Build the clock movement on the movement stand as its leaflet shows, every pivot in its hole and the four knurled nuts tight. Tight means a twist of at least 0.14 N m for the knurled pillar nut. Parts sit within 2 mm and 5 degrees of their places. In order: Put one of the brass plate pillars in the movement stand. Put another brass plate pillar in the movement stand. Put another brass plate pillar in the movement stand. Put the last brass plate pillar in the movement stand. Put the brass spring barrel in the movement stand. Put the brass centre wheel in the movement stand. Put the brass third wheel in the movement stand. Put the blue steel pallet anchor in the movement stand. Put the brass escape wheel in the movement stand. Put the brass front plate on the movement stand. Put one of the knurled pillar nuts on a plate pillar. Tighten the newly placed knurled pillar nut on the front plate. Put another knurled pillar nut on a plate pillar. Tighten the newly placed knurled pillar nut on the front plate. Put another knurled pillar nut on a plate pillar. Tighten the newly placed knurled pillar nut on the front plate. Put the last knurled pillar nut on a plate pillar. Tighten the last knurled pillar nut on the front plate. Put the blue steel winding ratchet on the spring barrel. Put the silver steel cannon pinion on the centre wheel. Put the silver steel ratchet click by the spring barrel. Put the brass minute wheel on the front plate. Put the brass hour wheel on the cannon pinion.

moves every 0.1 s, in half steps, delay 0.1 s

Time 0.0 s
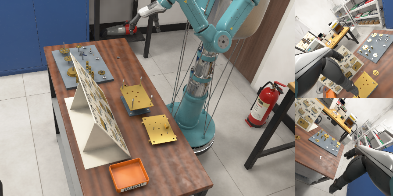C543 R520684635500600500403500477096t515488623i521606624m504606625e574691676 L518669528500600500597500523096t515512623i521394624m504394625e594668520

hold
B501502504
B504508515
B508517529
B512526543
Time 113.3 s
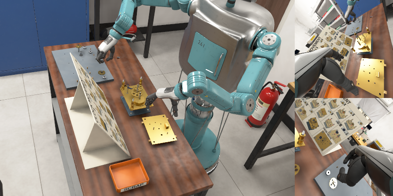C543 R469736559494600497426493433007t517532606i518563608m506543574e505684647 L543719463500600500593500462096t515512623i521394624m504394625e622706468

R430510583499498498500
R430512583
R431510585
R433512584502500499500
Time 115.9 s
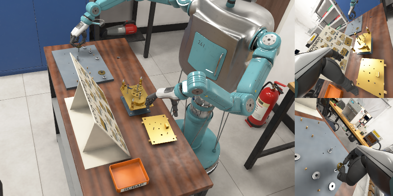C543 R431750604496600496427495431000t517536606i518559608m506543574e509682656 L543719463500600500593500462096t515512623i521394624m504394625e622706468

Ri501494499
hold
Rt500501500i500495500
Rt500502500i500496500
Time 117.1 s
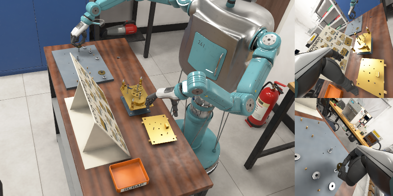C543 R431750604496600496427495431000t518536606i519553608m506543569e509682656 L543719463500600500593500462096t515512623i521394624m504394625e622706468

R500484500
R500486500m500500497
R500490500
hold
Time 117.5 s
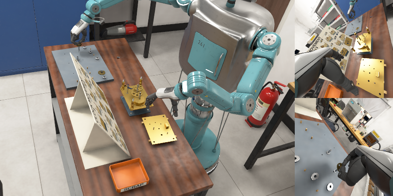C543 R431747604496600496427495431000t518536606i519553608m506544566e510681656 L543719463500600500593500462096t515512623i521394624m504394625e622706468

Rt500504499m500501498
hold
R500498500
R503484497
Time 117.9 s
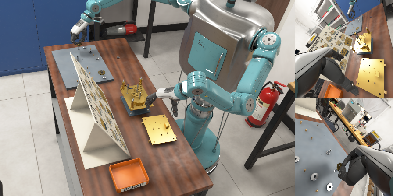C543 R431747604496600496427495431000t518537606i519553608m506545564e510680657 L543719463500600500593500462096t515512623i521394624m504394625e622706468

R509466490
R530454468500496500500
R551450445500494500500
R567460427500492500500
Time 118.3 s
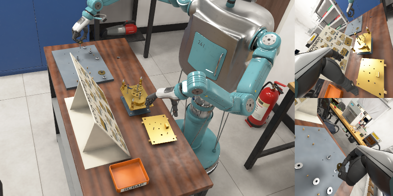C543 R437738598496600496429495430000t518537606i519553608m506545564e511676660 L543719463500600500593500462096t515512623i521394624m504394625e622706468

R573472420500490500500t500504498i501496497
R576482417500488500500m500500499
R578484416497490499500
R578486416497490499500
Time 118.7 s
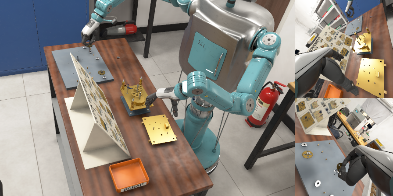C543 R453734580496600496434494425000t517537606i519553608m506545563e511676660 L543719463500600500593500462096t515512623i521394624m504394625e622706468

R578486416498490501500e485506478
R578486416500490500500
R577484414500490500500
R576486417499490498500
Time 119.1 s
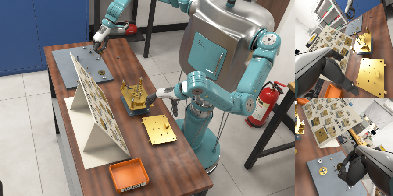C543 R470730563496600495440494420000t517537606i519553608m506544563e508678654 L543719463500600500593500462096t515512623i521394624m504394625e622706468

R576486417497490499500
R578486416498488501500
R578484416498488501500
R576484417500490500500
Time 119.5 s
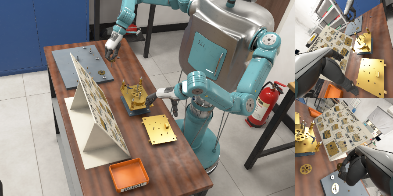C543 R487727545496600494446492416000t517537606i519553608m506544563e503685642 L543719463500600500593500462096t515512623i521394624m504394625e622706468

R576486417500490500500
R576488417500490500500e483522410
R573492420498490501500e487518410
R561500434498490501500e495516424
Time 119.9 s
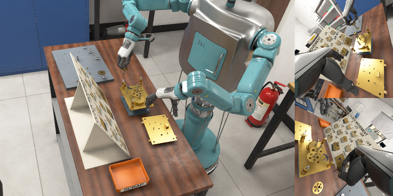C543 R503725528496600493453492412000t517537606i519553608m506544563e499690623 L543719462500600500593500462096t515512623i521394624m504394625e622706468

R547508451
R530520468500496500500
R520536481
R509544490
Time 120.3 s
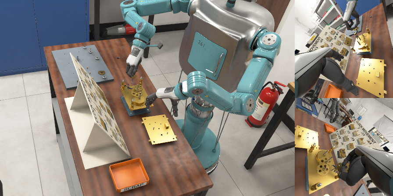C543 R511730520496600493456492411000t517537606i519553608m506544563e500694614 L543719462500600500593500462096t515512623i521394624m504394625e622706468

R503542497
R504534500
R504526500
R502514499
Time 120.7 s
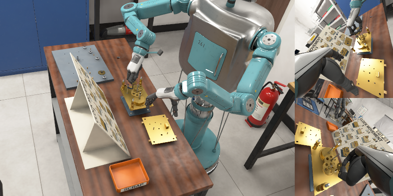C543 R511737519496600493456492411000t517537606i519553608m506544563e501698614 L543719463500600500593500462096t515512623i521394624m504394625e622706468

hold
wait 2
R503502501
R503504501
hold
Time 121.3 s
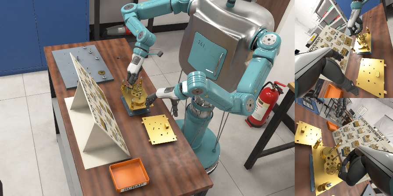C543 R512738520496600493456492411000t517537606i519553608m506544563e501698614 L543719463500600500593500462096t515512623i521394624m504394625e622706468

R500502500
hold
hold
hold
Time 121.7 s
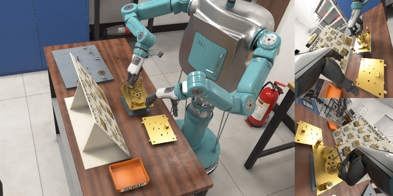C543 R512738519496600493456492411000t517537606i519553608m506544563e501698615 L543719463500600500593500462096t515512623i521394624m504394625e622706468

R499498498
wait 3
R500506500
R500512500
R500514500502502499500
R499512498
